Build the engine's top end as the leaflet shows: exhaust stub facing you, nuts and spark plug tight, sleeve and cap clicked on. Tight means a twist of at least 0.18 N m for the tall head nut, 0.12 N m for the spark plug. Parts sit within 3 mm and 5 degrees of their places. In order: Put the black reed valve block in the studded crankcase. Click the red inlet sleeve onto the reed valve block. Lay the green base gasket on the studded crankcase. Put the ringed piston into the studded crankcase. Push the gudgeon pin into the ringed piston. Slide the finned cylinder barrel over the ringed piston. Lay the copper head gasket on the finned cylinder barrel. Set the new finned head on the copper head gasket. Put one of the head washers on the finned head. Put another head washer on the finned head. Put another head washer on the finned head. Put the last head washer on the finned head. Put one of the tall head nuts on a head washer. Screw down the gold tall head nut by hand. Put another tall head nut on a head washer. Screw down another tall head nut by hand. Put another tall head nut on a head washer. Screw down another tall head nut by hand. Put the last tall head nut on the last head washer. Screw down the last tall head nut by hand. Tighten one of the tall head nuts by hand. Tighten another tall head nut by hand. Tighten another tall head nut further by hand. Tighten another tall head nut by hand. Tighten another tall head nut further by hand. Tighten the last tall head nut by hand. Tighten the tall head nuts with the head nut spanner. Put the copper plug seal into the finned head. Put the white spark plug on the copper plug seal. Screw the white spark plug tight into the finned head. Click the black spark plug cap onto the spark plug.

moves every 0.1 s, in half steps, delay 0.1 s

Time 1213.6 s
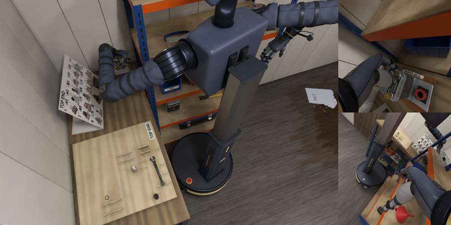C556 R647723491500600500412500452096t515488623i521606624m504606625r487607622l472604602e669623449 L426737501500600500461500408005t515464624i523444624m505444623r490457556l478458551e430686404

L503498505500554500500
hold
L503498503
L503498503502500500500
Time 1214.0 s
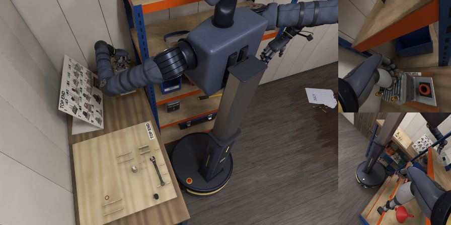C556 R647723491500600500412500452096t515488623i521606624m504606625r487607622l472604602e669623449 L425737501500600499433500426004t515463624i523443624m505445623r490457556l478458551e430684411

L503498503
hold
hold
hold
hold
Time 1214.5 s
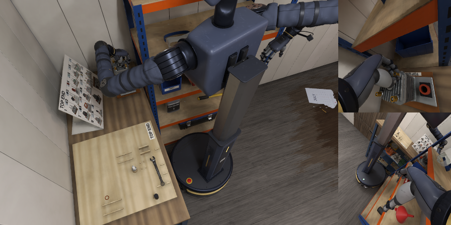C556 R647723491500600500412500452096t515488623i521606624m504606625r487607622l472604602e669623449 L425737501500600500432500426004t515463624i523443624m505444623r490457556l478458551e430684411

Lt500485495i499507498m500503500
hold
hold
hold
L503500503498538500500
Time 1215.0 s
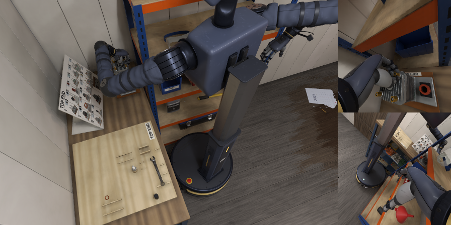C556 R647723491500600500412500452096t515488623i521606624m504606625r487607622l472604602e669623449 L426737501500600500432500426004t515464624i524444625m505445624r490457556l478458551e430684411

L503500503498570500500
L503498505500554500500
hold
hold
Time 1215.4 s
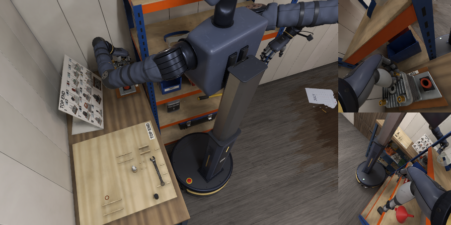C556 R647723491500600500412500452096t515488623i521606624m504606625r487607622l472604602e669623449 L425737501500600500411500453004t515464624i524444625m505445624r490457556l478458551e431682421

hold
hold
hold
hold
